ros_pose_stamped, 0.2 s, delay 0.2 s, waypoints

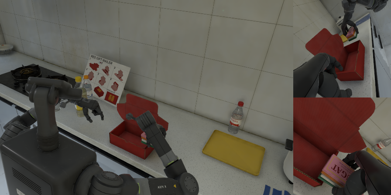R 498 -142 924, -1 -1 -100, 100 0 -1, 53, tips 16 12 124, 21 80 125, 4 80 125, -12 80 122, -28 76 109. L 452 190 951, 12 -29 -95, -44 84 -32, 34, tips 15 -14 124, 16 -81 125, 6 -43 75, -10 -40 66, -21 -39 59. Base. Camera -292 -544 1702, 75 43 -51, 51 -86 4
right_pose: {position: {x: 0.4977, y: -0.1421, z: 0.9239}, orientation: {x: -0.706, y: -0.708, z: 0.004, w: 0.000}}
right_gripper: {position: 0.0525}
right_thumb: {thumb_x: 0.0157, thumb_y: 0.0122, thumb_z: 0.1241}
right_index: {index_x: 0.0215, index_y: 0.0796, index_z: 0.1253}
right_middle: {middle_x: 0.0042, middle_y: 0.0798, middle_z: 0.1251}
right_ring: {ring_x: -0.0122, ring_y: 0.0799, ring_z: 0.1217}
right_little: {little_x: -0.0279, little_y: 0.0763, little_z: 0.1094}
left_pose: {position: {x: 0.4520, y: 0.1905, z: 0.9514}, orientation: {x: -0.232, y: 0.959, z: -0.159, w: 0.027}}
left_gripper: {position: 0.0335}
left_thumb: {thumb_x: 0.0152, thumb_y: -0.0136, thumb_z: 0.1241}
left_index: {index_x: 0.0155, index_y: -0.0807, index_z: 0.1252}
left_middle: {middle_x: 0.0058, middle_y: -0.0435, middle_z: 0.0745}
left_ring: {ring_x: -0.0100, ring_y: -0.0400, ring_z: 0.0658}
left_little: {little_x: -0.0215, little_y: -0.0387, little_z: 0.0595}
base: {forward: 0.0000, left: 0.0000, turn_left: 0.000}

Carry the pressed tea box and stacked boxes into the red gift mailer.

right_pose: {position: {x: 0.5184, y: -0.0598, z: 0.9139}, orientation: {x: -0.708, y: -0.707, z: 0.003, w: -0.004}}
right_gripper: {position: 0.0382}
right_thumb: {thumb_x: 0.0153, thumb_y: 0.0364, thumb_z: 0.1199}
right_index: {index_x: 0.0210, index_y: 0.0664, index_z: 0.1235}
right_middle: {middle_x: 0.0047, middle_y: 0.0727, middle_z: 0.1242}
right_ring: {ring_x: -0.0124, ring_y: 0.0769, ring_z: 0.1213}
right_little: {little_x: -0.0275, little_y: 0.0760, little_z: 0.1095}
left_pose: {position: {x: 0.5086, y: 0.2127, z: 0.9614}, orientation: {x: -0.323, y: 0.938, z: -0.118, w: 0.033}}
left_gripper: {position: 0.0384}
left_thumb: {thumb_x: 0.0152, thumb_y: -0.0096, thumb_z: 0.1240}
left_index: {index_x: 0.0155, index_y: -0.0840, index_z: 0.1251}
left_middle: {middle_x: 0.0055, middle_y: -0.0441, middle_z: 0.0762}
left_ring: {ring_x: -0.0100, ring_y: -0.0400, ring_z: 0.0657}
left_little: {little_x: -0.0208, little_y: -0.0389, little_z: 0.0587}
base: {forward: 0.0001, left: -0.0003, turn_left: -0.001}
